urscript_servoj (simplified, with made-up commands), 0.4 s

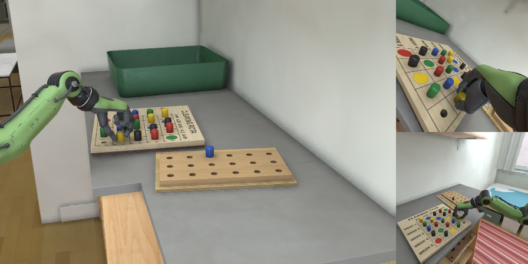R joints 6 13 114 -71 17, 538 -245 848, 22 -5 -98, 95 -21 22, 16, tips 15 30 124, 24 61 125, 6 61 125, -11 43 56. Torso joints 680. Base. Camera -211 -1211 1299, 70 63 -35, 66 -75 -1
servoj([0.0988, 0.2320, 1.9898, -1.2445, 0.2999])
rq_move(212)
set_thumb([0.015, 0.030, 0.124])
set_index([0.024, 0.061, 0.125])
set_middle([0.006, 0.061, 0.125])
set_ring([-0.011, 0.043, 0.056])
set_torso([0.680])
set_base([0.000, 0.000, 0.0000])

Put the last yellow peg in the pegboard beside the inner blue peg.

servoj([0.1093, 0.2346, 2.0081, -1.2743, 0.3029])
rq_move(184)
set_thumb([0.015, 0.025, 0.124])
set_index([0.024, 0.068, 0.125])
set_middle([0.006, 0.068, 0.125])
set_ring([-0.011, 0.042, 0.058])
set_base([0.000, 0.000, 0.0001])
